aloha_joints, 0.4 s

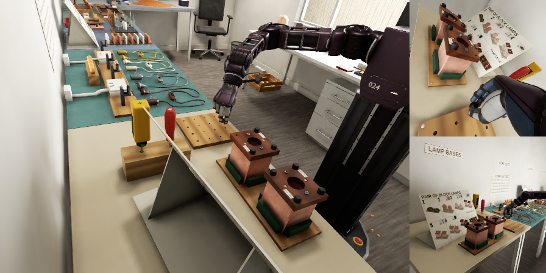R joints 75 65 -84 93 85 -45 -3, 540 -275 101, 1 1 -100, 87 50 1, 9, tips 13 27 104, 20 48 105, 5 49 105, -8 33 51, -18 33 46. Torso joints 622. Base. Camera 1048 235 519, -53 -63 -57, -81 58 10
[1.305, 1.139, -1.465, 1.630, 1.479, -0.791, -0.045, 0.11, 0.013, 0.027, 0.104, 0.020, 0.048, 0.105, 0.005, 0.049, 0.105, -0.008, 0.033, 0.051, -0.018, 0.033, 0.046, 0.622, 0.000, 0.000, 0.000]

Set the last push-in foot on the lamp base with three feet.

[1.468, 0.937, -1.486, 1.591, 1.417, -0.930, 0.157, 0.00, 0.014, 0.036, 0.102, 0.019, 0.043, 0.104, 0.005, 0.044, 0.103, -0.008, 0.034, 0.049, -0.017, 0.033, 0.044, 0.621, 0.000, 0.000, 0.000]
